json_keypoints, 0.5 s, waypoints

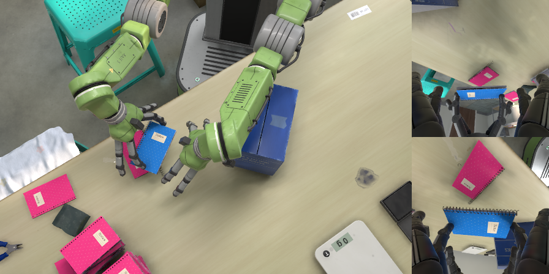R 636 -163 118, 9 40 -91, -98 18 -2, 126, tips 18 -99 131, 18 104 128, -18 66 148, -18 -62 149. L 654 -57 138, -7 -37 -93, 98 -18 -1, 126, tips 18 99 131, 18 -104 128, -18 -81 144, -18 81 144. Camera 926 32 1148, -31 -4 -95, -20 98 2
{"right": {"points": [625.2, -210.2, 227.5, 707.8, -176.1, 119.1, 564.2, -149.3, 116.5], "thumb": [18.1, -98.5, 131.1], "index": [18.4, 103.5, 128.3], "middle": [-18.4, 65.5, 148.5], "ring": [-18.4, -62.3, 149.1]}, "left": {"points": [662.6, -13.2, 249.4, 726.1, -70.1, 137.8, 582.3, -44.5, 138.5], "thumb": [18.4, 99.0, 130.8], "index": [18.4, -103.6, 127.9], "middle": [-18.4, -80.6, 143.8], "ring": [-18.4, 80.6, 143.8]}}

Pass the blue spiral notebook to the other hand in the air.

{"right": {"points": [625.5, -210.6, 227.3, 708.0, -176.5, 119.0, 564.6, -149.7, 116.4], "thumb": [18.1, -98.6, 131.0], "index": [18.4, 105.7, 125.9], "middle": [-18.4, 59.0, 150.1], "ring": [-18.4, -55.2, 150.5]}, "left": {"points": [670.4, -59.1, 230.8, 725.8, -108.0, 111.3, 582.7, -80.9, 123.3], "thumb": [18.4, 98.7, 131.7], "index": [18.4, -103.8, 127.7], "middle": [-18.4, -80.1, 143.5], "ring": [-18.4, 80.1, 143.5]}}
